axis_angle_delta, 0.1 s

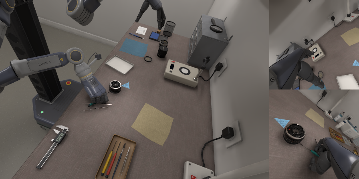R 474 -222 -5, 1 -1 -100, 94 -34 1, 12, tips 17 27 106, 18 66 107, 6 43 74, -10 40 66, -22 39 59. L 584 93 287, 0 0 -100, -100 0 0, 96, tips 15 12 123, 21 -106 124, 4 -106 125, -13 -107 122, -28 -104 102. Camera 685 -605 596, -8 65 -75, 94 30 16

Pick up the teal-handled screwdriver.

right position: 0.0 0.0 0.0; rotation: -0.02 0.99 0.13 0.2; gripper: 1.3; thumb: 0.0 -0.1 0.0; index: 0.0 0.0 0.0; middle: 0.0 0.0 0.0; ring: 0.0 0.0 0.0; little: 0.0 0.0 -0.1
left position: 0.0 0.0 -0.1; rotation: -0.87 -0.42 0.27 0.1
